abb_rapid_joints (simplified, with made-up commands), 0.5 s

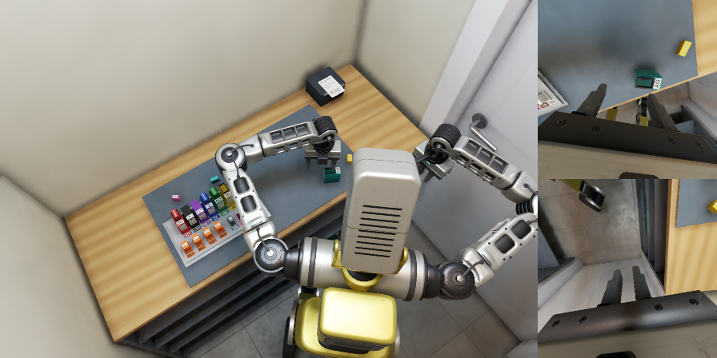R joints 100 50 -86 109 -80 99 -75, 411 -200 185, 0 0 -100, 70 72 0, 20. L joints 98 35 -93 101 -83 91 70, 441 123 136, 0 1 -100, 9 -100 -1, 70. Torso joints 412. Base. Camera -249 120 1301, 46 13 -88, 15 -99 -6
T_ROB_R: MoveAbsJ [100.2,49.8,-85.7,109.4,-79.9,99.3,-75.1], v10, fine, tool0;
T_ROB_R: g_MoveTo 19.6;
T_ROB_L: MoveAbsJ [98.2,34.9,-93.2,100.5,-83.2,90.6,70.4], v10, fine, tool0;
T_ROB_L: g_MoveTo 70.0;
Set_torso [412.2];
Set_base [0.0,0.0,0.0];

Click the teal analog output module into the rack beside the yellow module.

T_ROB_L: MoveAbsJ [95.6,26.4,-94.2,93.3,-85.2,88.0,79.5], v150, fine, tool0;
